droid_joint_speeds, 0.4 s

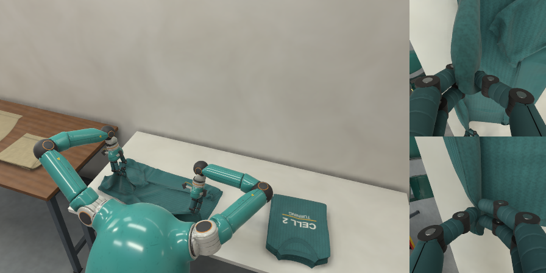R joints 107 58 -70 120 111 -90 92, 349 -87 84, -31 3 -95, 95 -9 -31, 0, tips 0 -7 146, 12 9 147, -12 8 147. L joints 17 128 7 111 -43 71 19, 404 329 164, -5 -23 -97, 100 -8 -4, 0, tips 0 2 145, 12 -11 148, -12 -7 149. Torso joints 388. Base. Camera -632 -456 1319, 76 25 -60, 33 -95 2

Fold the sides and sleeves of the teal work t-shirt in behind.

[-0.01, 0.02, 0.01, 0.16, 0.00, 0.05, 0.14, 1.00, 0.000, 0.000, 0.000, 0.000, 0.000, 0.000, 0.000, 0.000, 0.000, 0.49, -0.16, -0.35, 0.20, -0.13, 0.09, 0.15, 1.00, 0.000, 0.000, 0.000, 0.000, 0.000, 0.000, 0.000, 0.000, 0.000, 0.000, 0.049, 0.000, -0.007]
